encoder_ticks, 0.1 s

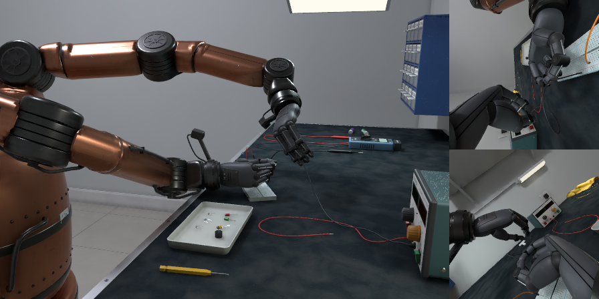R joints 7 100 44 75 -21 -68 33, 643 163 62, 64 76 7, 76 -65 1, 0, tips 16 33 90, 17 42 91, 6 38 52, -8 36 47. L joints 19 74 35 36 1 58 -133, 709 124 86, 59 -22 -78, 25 97 -8, 4, tips 13 -31 104, 18 -48 105, 3 -48 105, -11 -48 102. Torso joints 24. Camera 789 -686 301, -28 93 -24, 96 28 -1
2126,3180,2552,2906,1804,1270,2420,0,16,33,90,17,42,91,6,38,52,-8,36,47,2260,2895,2447,2462,2060,2709,533,4,13,-31,104,18,-48,105,3,-48,105,-11,-48,102,24

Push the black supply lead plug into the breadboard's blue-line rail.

2125,3182,2551,2903,1802,1271,2422,0,17,40,86,18,35,86,6,38,53,-8,36,47,2260,2896,2447,2460,2060,2709,533,5,13,-30,104,18,-48,105,3,-48,105,-11,-49,102,24
